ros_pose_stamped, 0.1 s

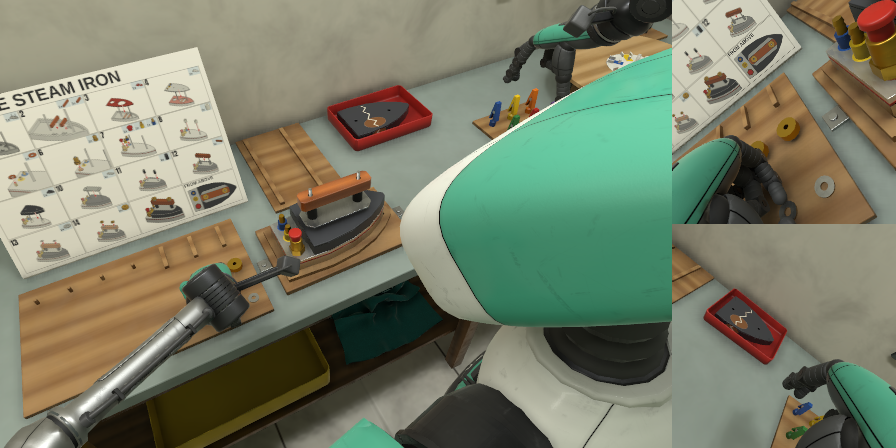R 381 -419 242, 1 0 -100, 98 -20 1, 96, tips 15 -12 123, 24 106 124, 6 106 125, -10 40 66, -21 40 59. L 497 143 5, 1 0 -100, -98 18 -1, 4, tips 17 -32 107, 18 -59 109, 6 -43 74, -10 -40 66, -22 -39 60. Base. Camera 73 240 655, 53 -40 -75, -63 -78 -2
right_pose: {position: {x: 0.3805, y: -0.4191, z: 0.2422}, orientation: {x: 0.776, y: 0.631, z: 0.001, w: 0.004}}
right_gripper: {position: 0.0960}
right_thumb: {thumb_x: 0.0148, thumb_y: -0.0123, thumb_z: 0.1226}
right_index: {index_x: 0.0238, index_y: 0.1061, index_z: 0.1241}
right_middle: {middle_x: 0.0060, middle_y: 0.1064, middle_z: 0.1254}
right_ring: {ring_x: -0.0098, ring_y: 0.0400, ring_z: 0.0660}
right_little: {little_x: -0.0209, little_y: 0.0396, little_z: 0.0593}
left_pose: {position: {x: 0.4971, y: 0.1427, z: 0.0050}, orientation: {x: -0.641, y: 0.768, z: -0.003, w: 0.004}}
left_gripper: {position: 0.0042}
left_thumb: {thumb_x: 0.0172, thumb_y: -0.0318, thumb_z: 0.1073}
left_index: {index_x: 0.0183, index_y: -0.0587, index_z: 0.1088}
left_middle: {middle_x: 0.0063, middle_y: -0.0435, middle_z: 0.0741}
left_ring: {ring_x: -0.0098, ring_y: -0.0401, ring_z: 0.0664}
left_little: {little_x: -0.0215, little_y: -0.0389, little_z: 0.0596}
base: {forward: 0.0000, left: 0.0000, turn_left: 0.000}

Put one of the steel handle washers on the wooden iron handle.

right_pose: {position: {x: 0.3808, y: -0.4191, z: 0.2421}, orientation: {x: 0.776, y: 0.631, z: 0.001, w: 0.004}}
right_thumb: {thumb_x: 0.0154, thumb_y: -0.0130, thumb_z: 0.1228}
right_middle: {middle_x: 0.0060, middle_y: 0.1066, middle_z: 0.1254}
right_ring: {ring_x: -0.0098, ring_y: 0.0399, ring_z: 0.0658}
right_little: {little_x: -0.0207, little_y: 0.0396, little_z: 0.0595}
left_pose: {position: {x: 0.4973, y: 0.1425, z: 0.0035}, orientation: {x: -0.641, y: 0.768, z: -0.002, w: 0.004}}
left_gripper: {position: 0.0000}
left_thumb: {thumb_x: 0.0182, thumb_y: -0.0349, thumb_z: 0.1043}
left_index: {index_x: 0.0193, index_y: -0.0547, index_z: 0.1058}
left_middle: {middle_x: 0.0063, middle_y: -0.0435, middle_z: 0.0711}
left_ring: {ring_x: -0.0098, ring_y: -0.0401, ring_z: 0.0634}
left_little: {little_x: -0.0205, little_y: -0.0389, little_z: 0.0576}
base: {forward: 0.0001, left: 0.0001, turn_left: 0.000}
